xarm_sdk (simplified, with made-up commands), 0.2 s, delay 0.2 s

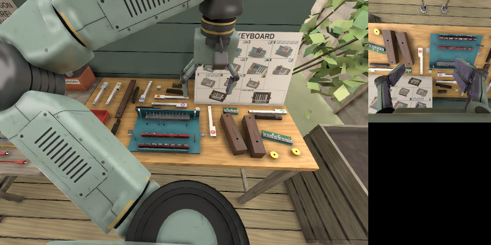R 554 -48 234, 0 0 -100, -3 100 0, 106. Base. Camera 231 3 496, 62 2 -78, 4 -100 0
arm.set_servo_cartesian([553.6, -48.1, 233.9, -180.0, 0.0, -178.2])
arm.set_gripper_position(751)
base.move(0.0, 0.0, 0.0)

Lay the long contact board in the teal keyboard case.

arm.set_servo_cartesian([553.2, -131.2, 212.2, -180.1, 0.0, -158.1])
arm.set_gripper_position(342)
